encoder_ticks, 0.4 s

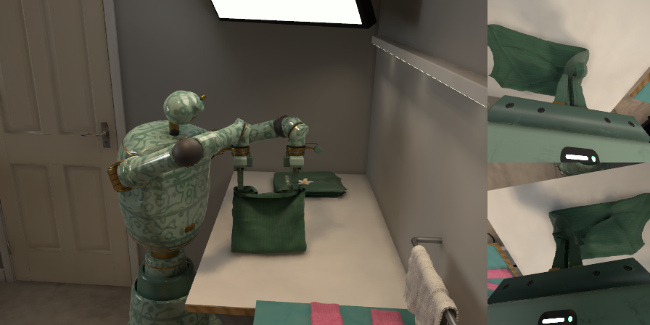R joints 126 1 -89 99 149 -111 98, 369 61 1059, 4 -6 -100, -59 81 -7, 5. L joints 117 37 -89 92 144 -120 -47, 535 180 1060, 4 -4 -100, 58 -81 6, 6. Torso joints 256. Base. Camera 1328 -1210 1708, -56 76 -33, 81 59 -1
3483,2056,1038,3171,3746,780,3163,5,3382,2470,1041,3094,3682,681,1511,6,256,0,0,2048

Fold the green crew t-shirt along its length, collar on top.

3482,2059,1038,3172,3745,780,3161,7,3382,2466,1040,3090,3682,680,1511,7,256,-32,43,2049
